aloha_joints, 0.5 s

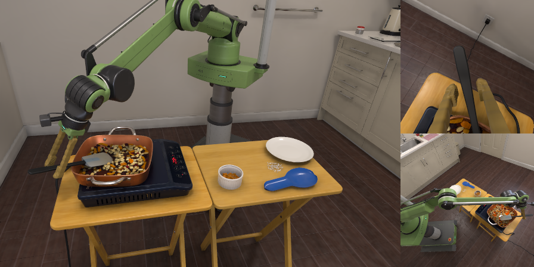R joints -6 76 108 -22 73 -164, 1145 27 138, 32 -32 -89, -16 -94 29, 34. Torso joints 232. Camera 1526 728 667, -76 -43 -49, -52 85 5
[-0.108, 1.323, 1.879, -0.384, 1.271, -2.864, 0.35, 0.232]

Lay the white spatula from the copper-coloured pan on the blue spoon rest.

[-0.107, 1.333, 1.873, -0.383, 1.272, -2.865, 0.00, 0.232]
